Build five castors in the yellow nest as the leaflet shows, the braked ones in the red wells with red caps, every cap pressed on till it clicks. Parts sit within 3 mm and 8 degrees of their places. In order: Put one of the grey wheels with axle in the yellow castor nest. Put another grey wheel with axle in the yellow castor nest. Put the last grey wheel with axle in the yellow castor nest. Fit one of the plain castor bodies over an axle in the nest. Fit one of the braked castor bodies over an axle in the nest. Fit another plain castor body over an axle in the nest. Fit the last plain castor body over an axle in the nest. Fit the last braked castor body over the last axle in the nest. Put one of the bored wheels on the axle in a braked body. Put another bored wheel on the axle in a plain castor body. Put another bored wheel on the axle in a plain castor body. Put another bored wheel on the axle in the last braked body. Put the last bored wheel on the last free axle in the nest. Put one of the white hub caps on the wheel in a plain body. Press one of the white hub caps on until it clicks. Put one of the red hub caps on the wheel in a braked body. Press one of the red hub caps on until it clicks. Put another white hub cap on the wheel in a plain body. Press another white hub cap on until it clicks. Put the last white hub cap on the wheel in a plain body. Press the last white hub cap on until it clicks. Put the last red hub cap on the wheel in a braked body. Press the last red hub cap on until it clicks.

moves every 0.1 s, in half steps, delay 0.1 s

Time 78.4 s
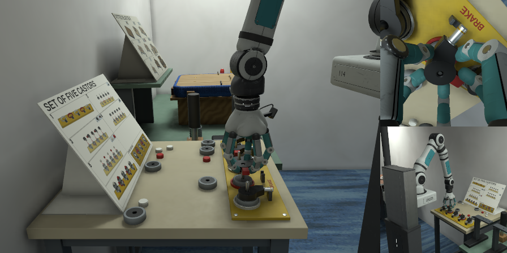C518 R531587425500600500469500405043t500469645i529495645m518522644r483524645l470491645e569429430

R502530501t500505498i495498498m494502499r504494497l507506497
R501518503t500502499i498498499m498501500r501498499l502502499
Rt500499500i500499500m500501500r499500500l499500500
Ri500499500
Rt500499500i501498500m500501500r500501500l499500500
Rt500499500m501502500r500501500l499500500
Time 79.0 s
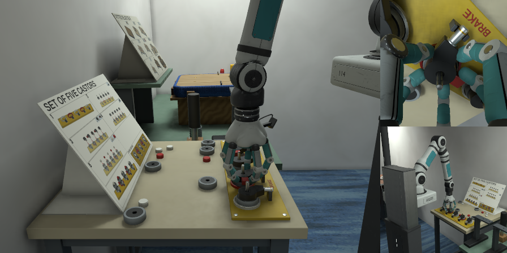C518 R531592424500600500469500405046t500468645i531496645m519522644r481526645l469490646e564433429

Rt500497500i502497501m501503500r499502500l498499500
Ri502497501m501503500
Rr499501500l499500500
Rt500501500m500501500
Rt500501500
Ri500501500
hold
R502494501
R502478501
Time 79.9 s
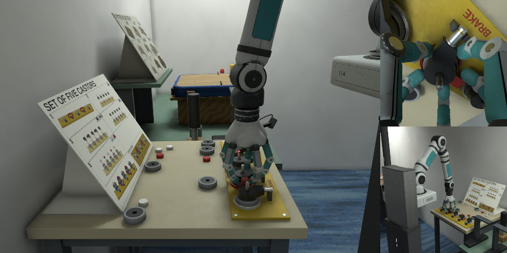C518 R531592425500600500469500405050t500466645i533494645m520525644r480527645l467490646e564433429

R498462504
R485456511i501499500
R465458520t500498501i502497501m501503502r499501501l499499501
R438466535500502500500i502496501m501504502r498502501
R416476545500504500500t500498501i502496501m501504502l499499501
